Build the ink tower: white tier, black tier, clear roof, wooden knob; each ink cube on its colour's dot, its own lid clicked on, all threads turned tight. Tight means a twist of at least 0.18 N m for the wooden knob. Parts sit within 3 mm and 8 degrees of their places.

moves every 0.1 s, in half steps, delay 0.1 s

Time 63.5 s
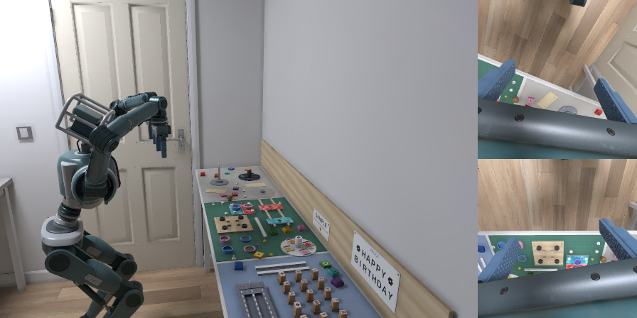C516 R416601623500600501461499592110e380571562 L389604695500600501461499592110e334569741

hold
R500496500 L500496500
R500486500e500486500 L500486500e500486500
R500474500e500472500 L500474500e500472500
R500464500e500462500 L500464500e500462500
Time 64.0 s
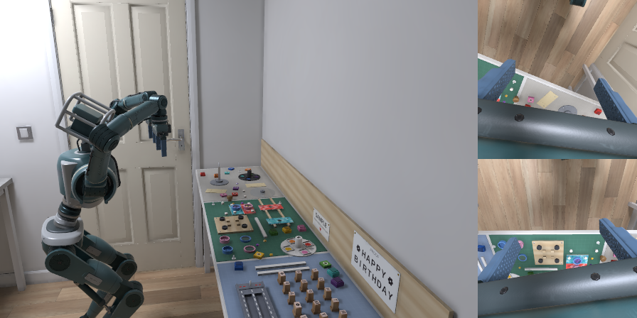C516 R416599623500600501461499592110e380570562 L389601695500600501461499592110e334568741

R500454500e499458502 L500454500e501460498
R500450500e498456504 L500450500e501458498
R500452500e499458502 L500452500e501458498
R500458500e500460500 L500458500e501458498
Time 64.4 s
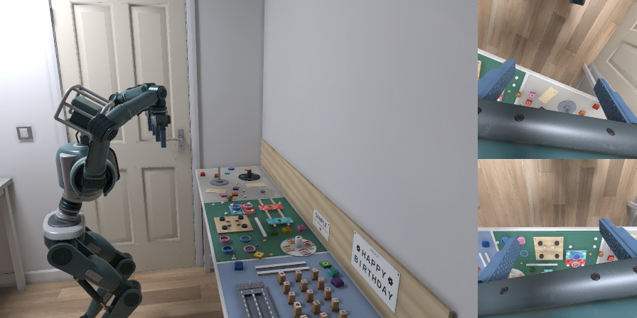C516 R416588623500600501461499592110e380561563 L389591695500600501461499592110e334559741

R500460500e500460500 L500460500e500458500
R500460500e500460500 L500460500e500460500
R500462500e501460498 L500462500e500460500
R500462500e501460498 L500462500e500460500
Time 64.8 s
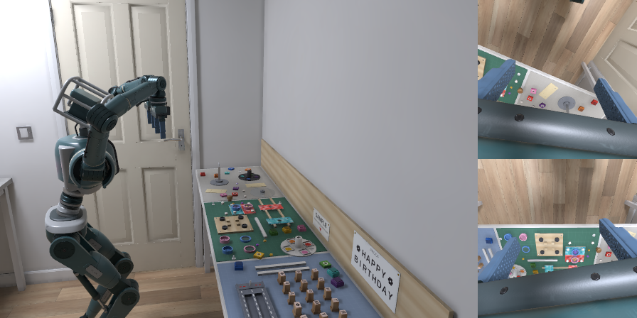C516 R416579623500600501461499592110e380552563 L389582695500600501461499592110e334550741

R500460500e500460500 L500460500e500460500
R500460500e500460500 L500460500e500460500
R500462500e500460500 L500462500e500460500
R500462500e500460500 L500462500e500460500
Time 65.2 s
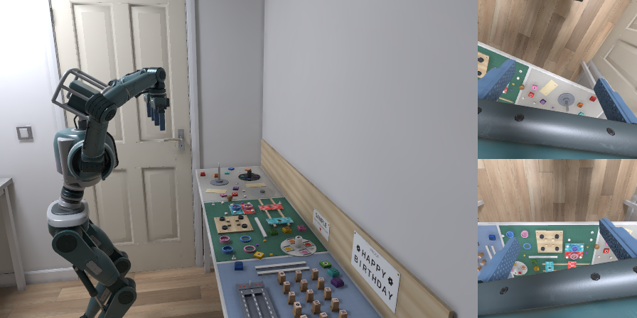C516 R416570623500600501461499592110e380541563 L389572695500600501461499592110e334539741

R500460500e500460500 L500460500e500460500
R500464500e501462498 L500464500e501460503
R500476500e503466495 L500476500e500464504
R500490500 L500490500
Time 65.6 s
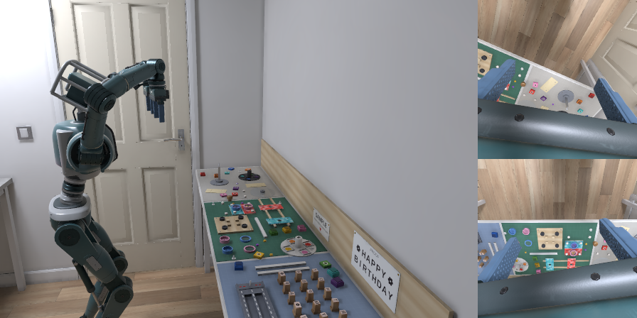C516 R416562623501600501461499592110e380533562 L389565695500600501461499592110e334530741

hold
hold
hold
hold
hold
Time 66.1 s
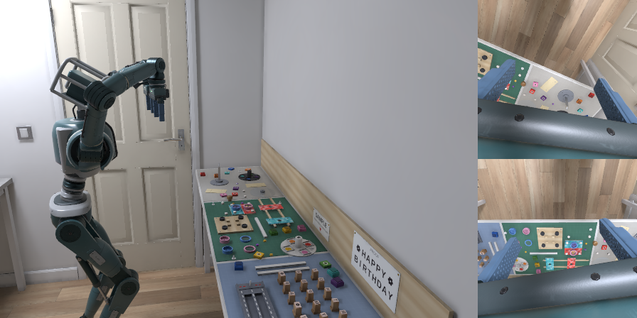C516 R416562623500600501461499592110e380533562 L389565695500600501461499592110e334530741

L502500501
L510504502500502500500
L523510506499504497500
L537516511497506497500e528520511
L548524516497508497500e539530516
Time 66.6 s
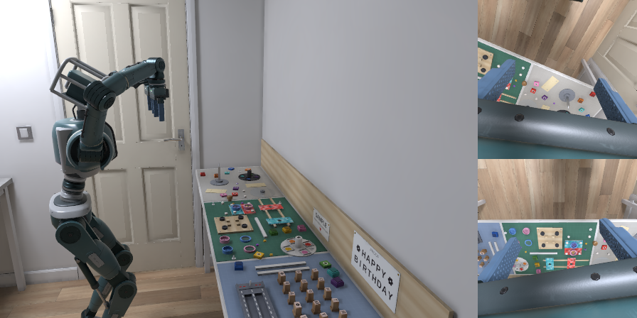C516 R416562623500600501461499592110e380533562 L393566696501600500463500593110e337532742

L560534519497508497500e543536516
L570542521496510494500e548544516
L576552526496512494500e551554517
L581564531496512494500e555564519
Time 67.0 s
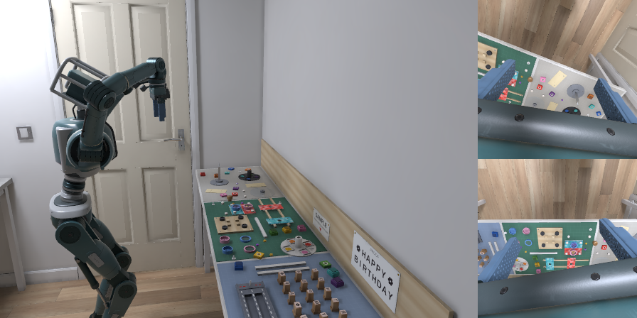C516 R416562623501600501461499592110e380533562 L407574700504600497470504595110e348542746

L583576534496510494500e555574519
L583586539496508494500e551582519
L582596542498508495500e548588516
L574606545500508496500e542592513
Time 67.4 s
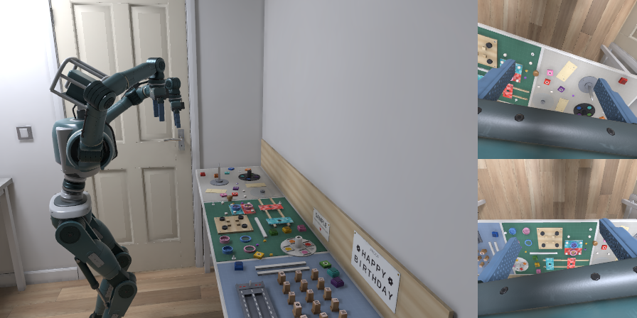C516 R416562623501600501461499592110e380533562 L422589707507600494476507597110e357555749

L566618548502506496500e536598512
L556624550501504498500e532598508
L543628549502504501500e522596506
L531630547504504502500e516594503
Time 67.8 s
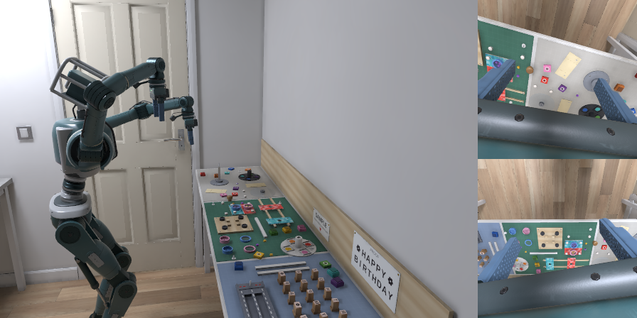C516 R416562623501600501461499592110e380533562 L438617719508599494482508598110e366581751

Re499498502 L519628544505504503500e508588502
L509620542506502505500e501580498
L500610538506502507500e500570496
L495596531504502506500e495564496
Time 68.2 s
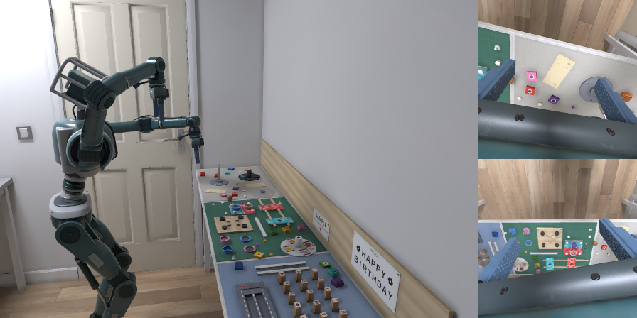C516 R416562624500600501461499592110e380532562 L442645728504600497484504599110e368599751

L491580524505502504500e495554497
L491562520505502504500e495540496
L491542514503502503500
L495522506
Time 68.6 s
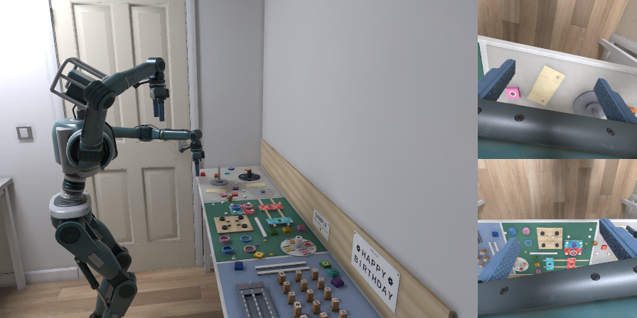C516 R416562623500600501461499592110e380533562 L441660733501600499485501599110e367607750

hold
hold
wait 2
B501499499
B505497494
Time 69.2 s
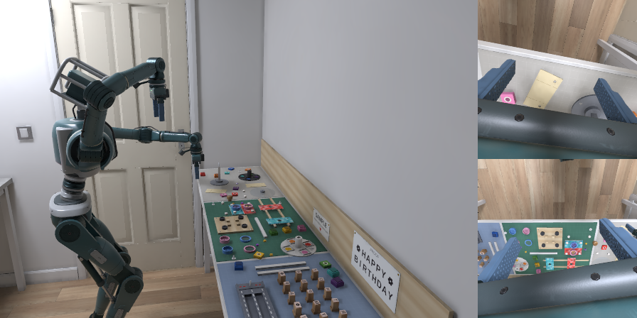C516 R416562623500600501461499592110e380532562 L440663734500600500486500599110e367608750

B512493486
B521488477
B529483469
B535478461
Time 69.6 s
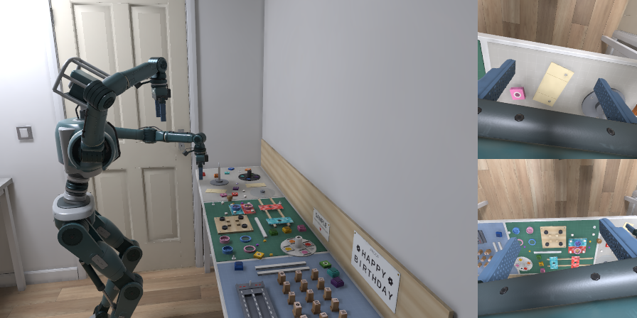C516 R420562619501600501464500593110e382532559 L449662728500600500490500599110e376608747

B541474454
B546470447
B550467442
B553465439
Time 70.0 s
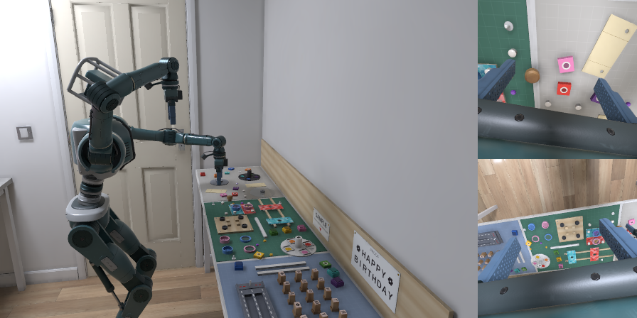C516 R438562598501600501480500598110e391532543 L483662701500600500506500600110e420608729

B555464436
B557463434
B557462434
B557462434
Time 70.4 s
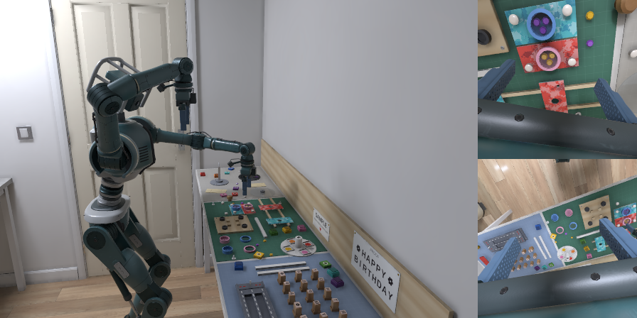C516 R452562572501600501497499600110e396532528 L515662667500600500523500597110e452608708

B555463436
B553466439
B549469444
B544472450
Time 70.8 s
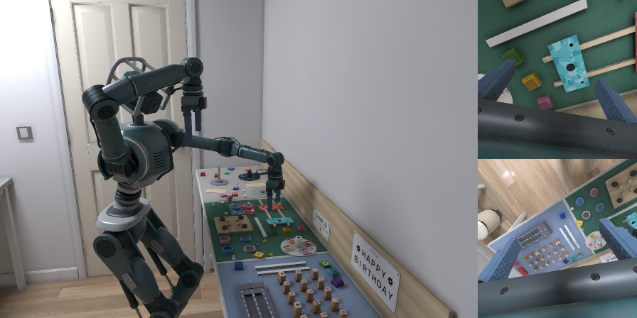C516 R464562540501600501516499599110e400532509 L543663621500600500541500591110e489608674

B539475456
B533479462
B526484470
B518489479
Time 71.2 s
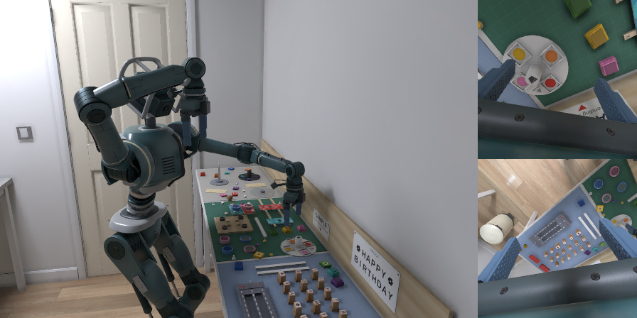C516 R468562515501600501531499595110e400532492 L558663582500600500554500584110e515608641

B511494488
hold
hold
hold
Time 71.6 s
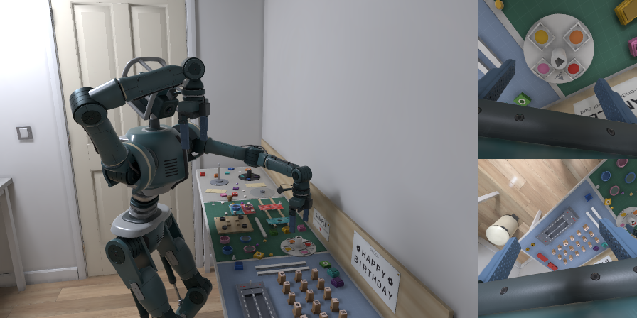C516 R468562510501600501534499594110e400532490 L561663574500600500557500582110e518608636

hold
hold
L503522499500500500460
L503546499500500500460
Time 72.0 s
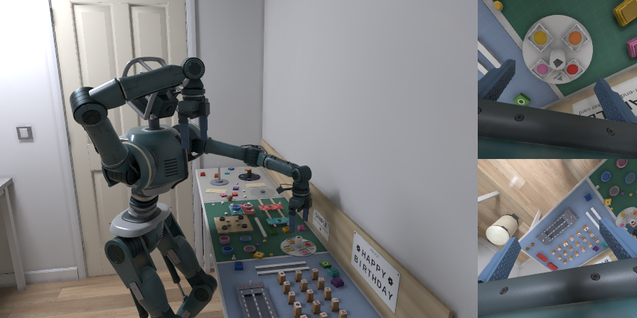C516 R468562510501600500534499594110e400532490 L561663575500600500557500582110e517609636

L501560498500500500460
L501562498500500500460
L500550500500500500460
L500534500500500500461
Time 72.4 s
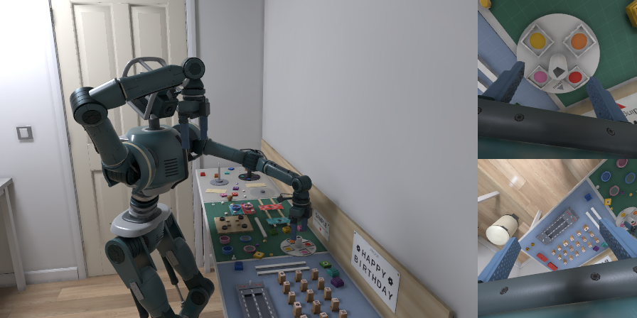C516 R468562510501600500534499594110e400532490 L561674574500600500557500582083e516614634

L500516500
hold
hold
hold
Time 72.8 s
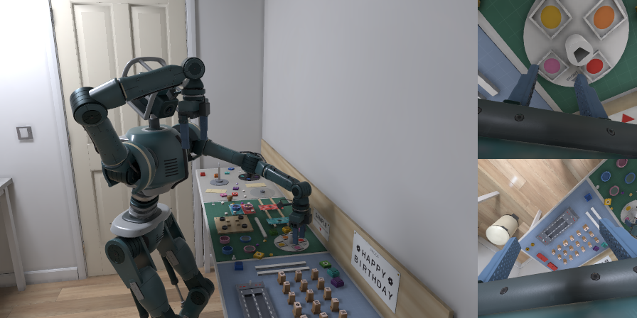C516 R468562510501600500534499594110e400532490 L561679574500600500557500582047e515616633

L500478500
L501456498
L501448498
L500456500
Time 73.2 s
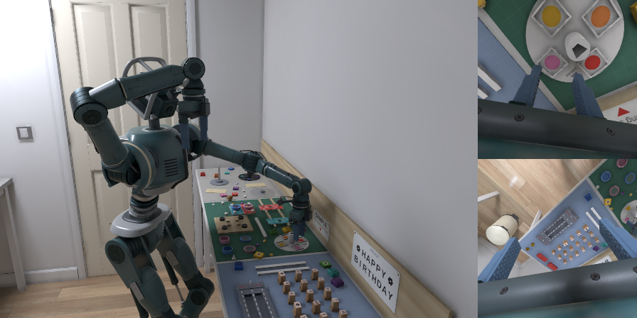C516 R468562510501600500534499594110e400532490 L561674574500600500557500582044e516614634

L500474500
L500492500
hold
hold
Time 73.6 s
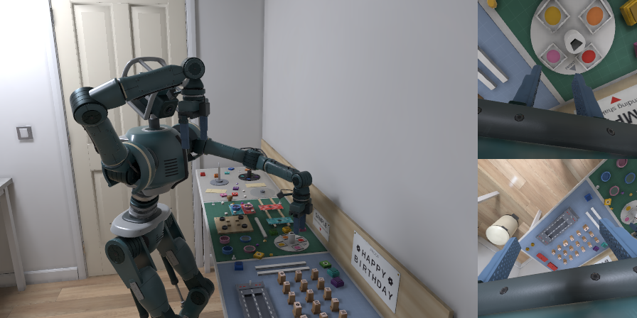C516 R468562510501600500534499594110e400532490 L561668574500600500557500582044e517611635

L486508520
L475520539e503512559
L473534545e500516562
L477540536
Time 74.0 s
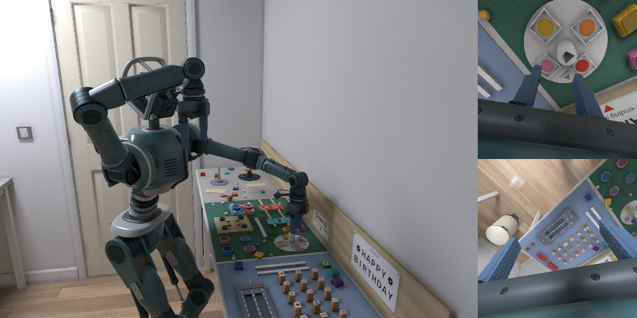C516 R468562510501600500534499594110e400532490 L557672581500600500557500582044e517614644

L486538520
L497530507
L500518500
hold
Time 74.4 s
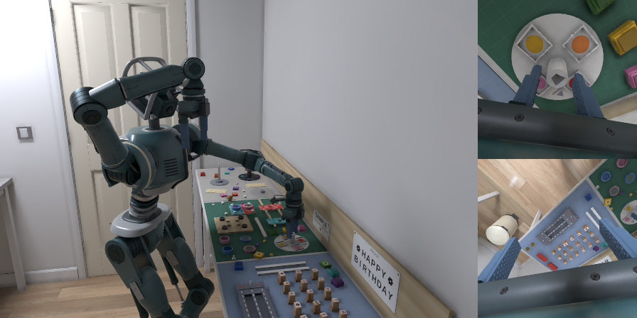C516 R468562510501600500534499594110e400532490 L556678583500600500557500582044e516617647

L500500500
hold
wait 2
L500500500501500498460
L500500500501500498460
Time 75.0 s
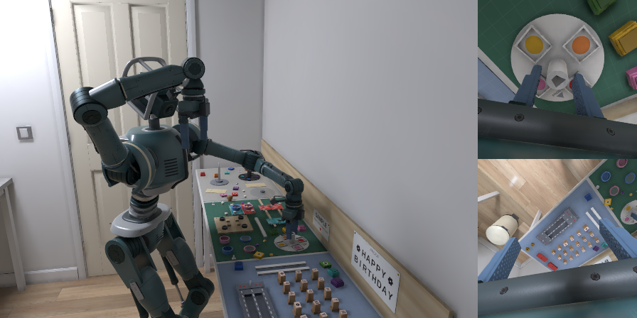C516 R468562510501600500534499594110e400532490 L556679583500600500557500582042e516617647

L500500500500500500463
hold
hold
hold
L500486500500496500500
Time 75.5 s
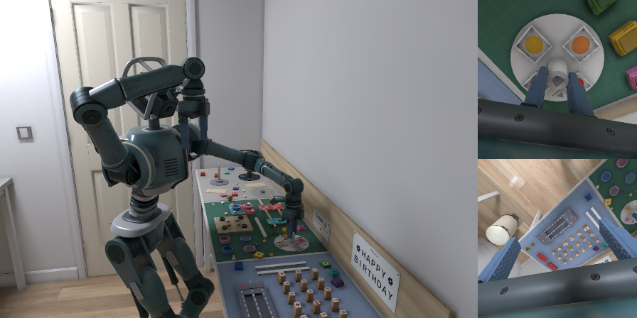C516 R468562510501600500534499594110e400532490 L555678583500600500557500582027e516617647

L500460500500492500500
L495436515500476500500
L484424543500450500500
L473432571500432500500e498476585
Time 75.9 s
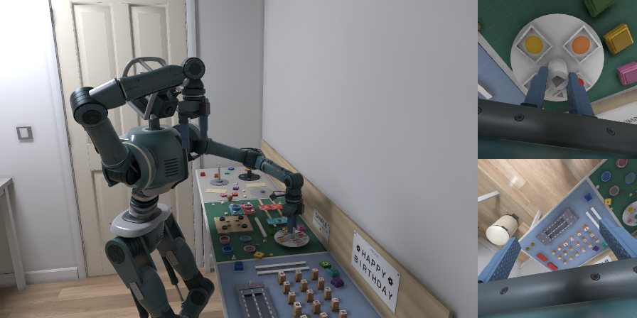C516 R468562510501600500534499594110e400532490 L555671585500600500549499587027e517614650

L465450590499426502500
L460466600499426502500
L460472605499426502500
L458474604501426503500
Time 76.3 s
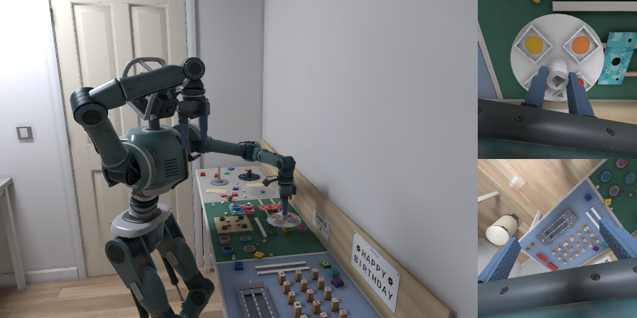C516 R468562510501600500534499594110e400533490 L547658606501600500492500600027e512611676

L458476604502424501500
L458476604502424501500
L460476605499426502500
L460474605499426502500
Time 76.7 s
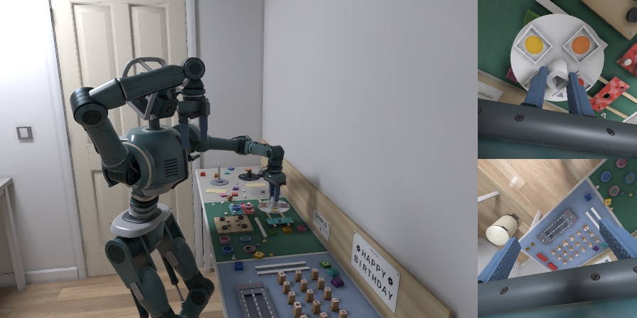C516 R468562510501600500534499594110e400533490 L538653628501600500440500580027e500607697

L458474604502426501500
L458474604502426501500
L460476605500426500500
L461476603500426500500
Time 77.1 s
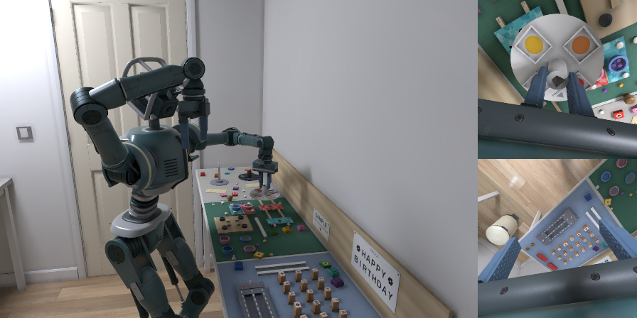C516 R468562510501600500534499594110e400533490 L530648648500600500409500542027e487601710

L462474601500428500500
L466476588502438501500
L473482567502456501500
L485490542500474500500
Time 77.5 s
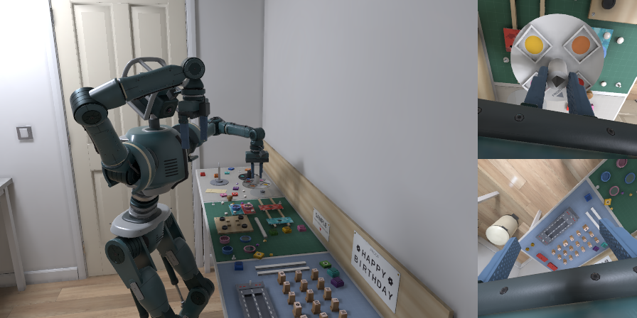C516 R468562510501600500534499594110e400533490 L521643669500600500400500490027e466589721

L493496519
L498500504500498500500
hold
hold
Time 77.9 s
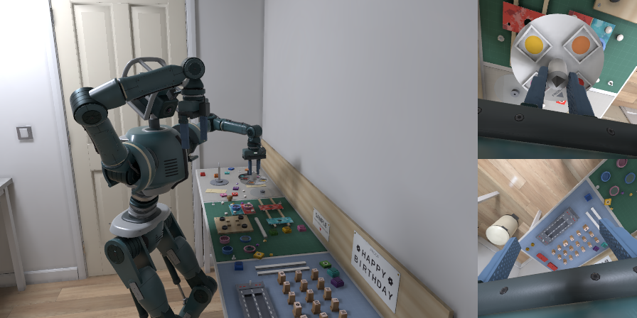C516 R468562510501600500534499594110e400533490 L519642675500600500402500478027e460585722

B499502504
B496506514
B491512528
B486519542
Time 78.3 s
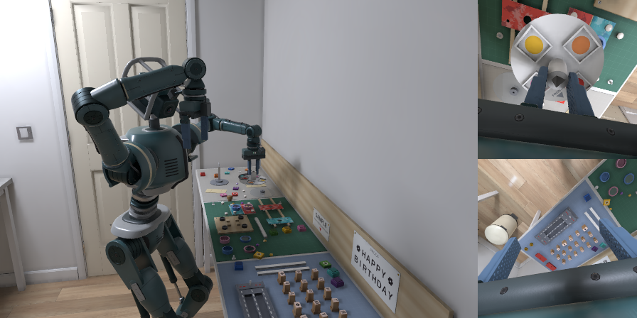C516 R469562512501600501532499595110e401533491 L518642677500600500403500477027e458585724

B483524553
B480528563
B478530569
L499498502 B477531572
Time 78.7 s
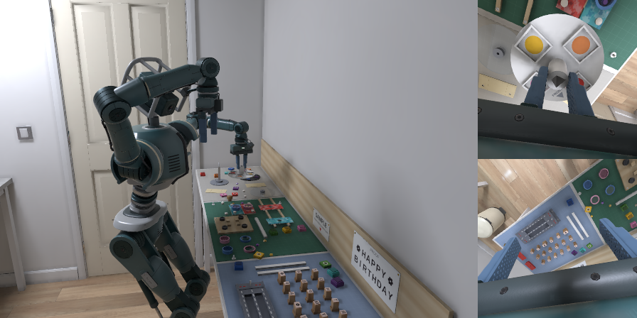C516 R478562534501600501517499599110e414533502 L500642705500600500407500462027e434585741

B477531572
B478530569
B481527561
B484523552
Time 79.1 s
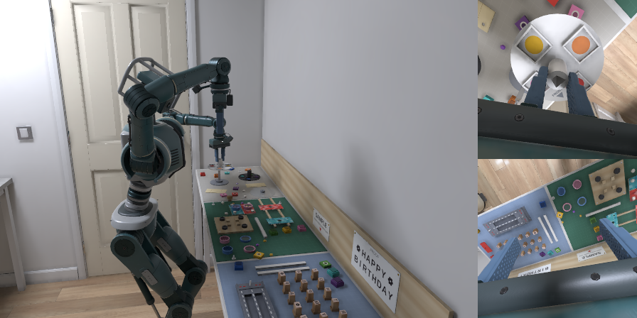C516 R485562570501600500493500600110e431533526 L466642741501600500419500441027e389585761

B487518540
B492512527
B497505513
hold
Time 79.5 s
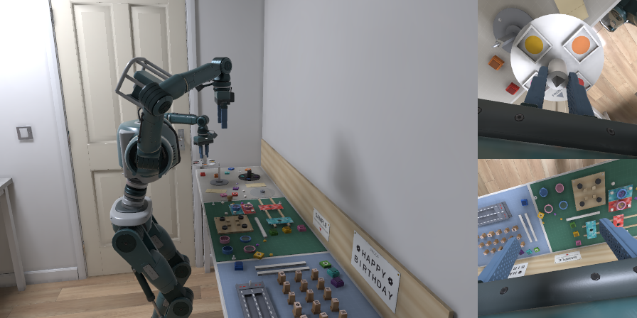C516 R485562586501600500482500598110e436533534 L447642754501600500426500433027e372585766

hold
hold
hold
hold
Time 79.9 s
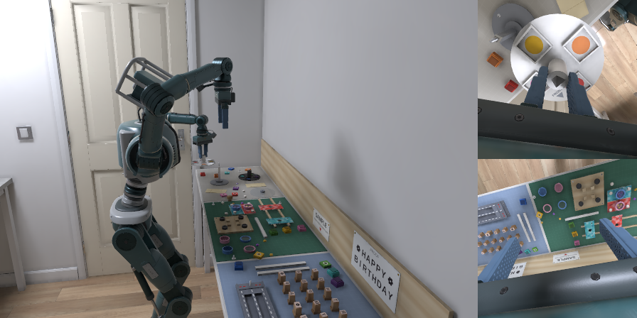C516 R485562585501600501482499598110e436533534 L448642754500600500426500433027e373585765

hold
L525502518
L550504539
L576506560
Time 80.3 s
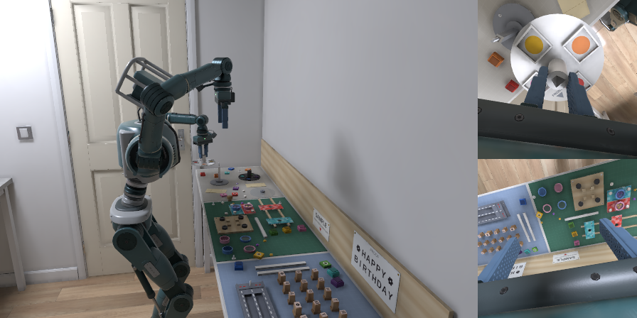C516 R485562585501600501482499598110e436533534 L451642757500600500426500433027e378588767

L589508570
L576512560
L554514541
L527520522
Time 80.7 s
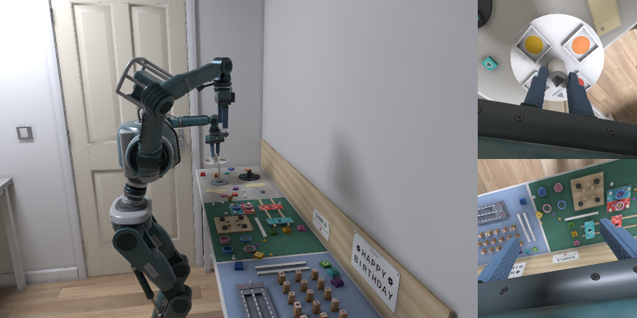C516 R485562586501600501482499598110e436533534 L467644770500600499426499433027e393597769

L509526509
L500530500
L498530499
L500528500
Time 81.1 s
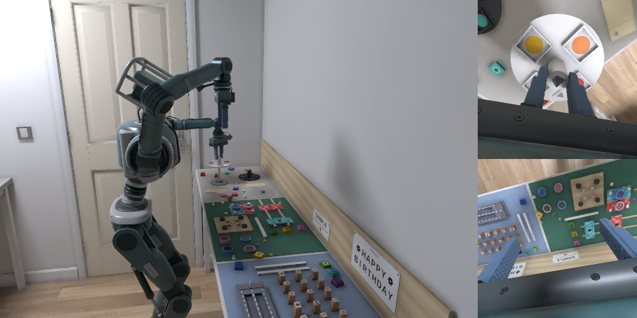C516 R485562586501600501482499598110e436533534 L470650771500600500426500433027e394598769

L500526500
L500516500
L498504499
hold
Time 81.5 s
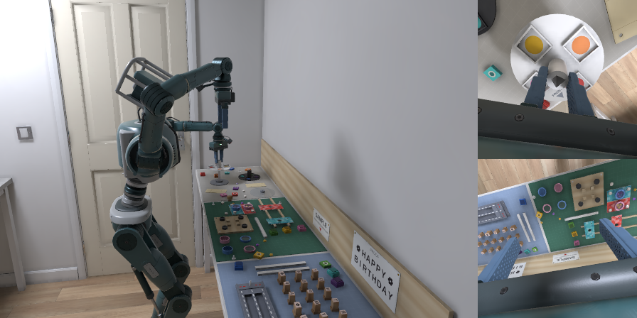C516 R485562586501600501482499598110e436533534 L470655771501600500426501433027e394598769

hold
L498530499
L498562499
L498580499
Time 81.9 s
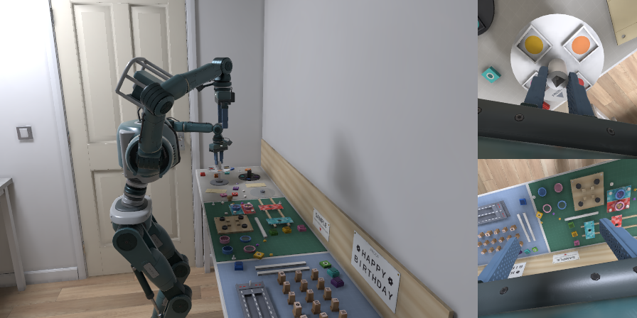C516 R485562586501600501482499598110e436533534 L470661771501600500426501433027e394599769

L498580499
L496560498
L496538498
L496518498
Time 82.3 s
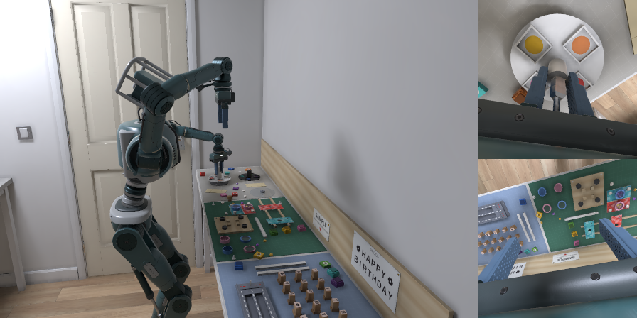C516 R485562586501600501482499598110e436533534 L470674771501600500426501433027e396603768

hold
hold
L496502498499500502516
hold
hold
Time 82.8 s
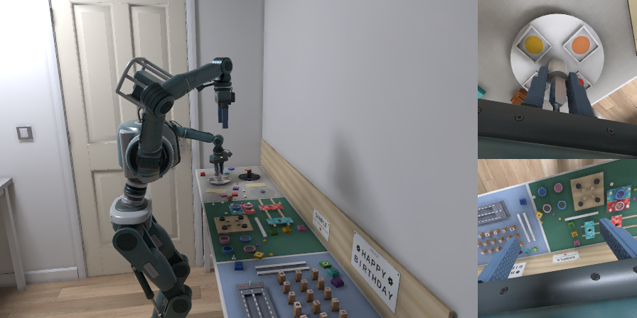C516 R485562586501600501482499598110e436533534 L470675771500600500426500433034e396603768

hold
L502496501
L502480501
L502466496500502500500
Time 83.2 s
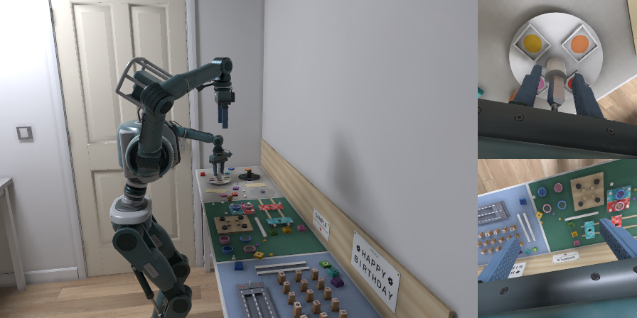C516 R485562586501600501482499598110e436533534 L470674771500600500426500433043e396603768

L510468478502508501500
L521482455503514503500
L533494429506524505500e542518495
L542502409506530505500e557522491
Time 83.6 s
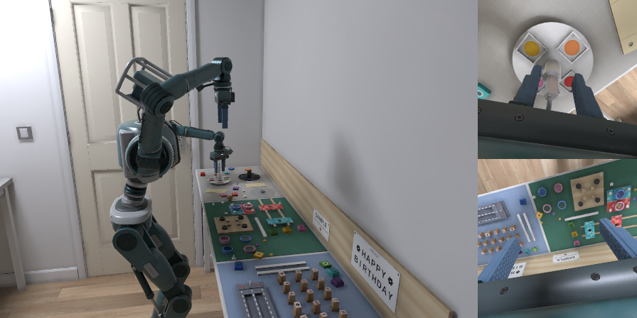C516 R485562586501600501482499598110e436533534 L473669765499600502421500439043e400604768

L546506400506532505500e567534485
L545510398508532506500e575540477
L545510398509534504500e580536471
L547508398508534502500e580530466
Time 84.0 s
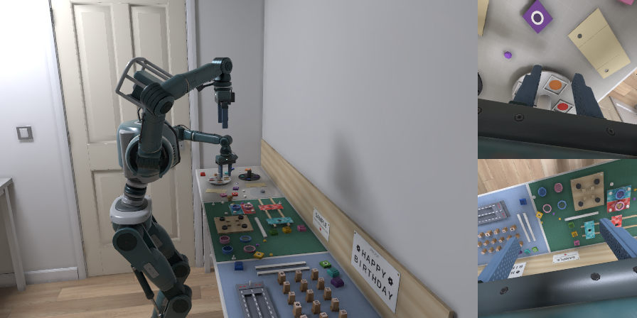C516 R485562586501600501482499598110e436533534 L483670743496600509408500460043e416612763

L546508400508532502500
L543508408508530502500
L534508427505524503500
L524504449504514502500
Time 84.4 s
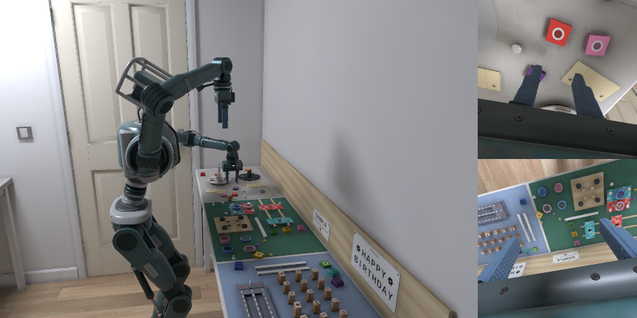C516 R485562586501600501482499598110e436533534 L492672724497599515402500480043e429616757

L512502475502506501500
hold
hold
L499520502
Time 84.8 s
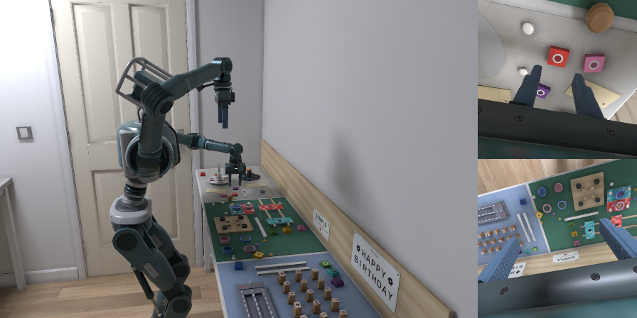C516 R485562586501600501482499598110e436533534 L495672718497598518401500487043e435618752

L499542502
L500554504500502500500
L500552504
L499542502
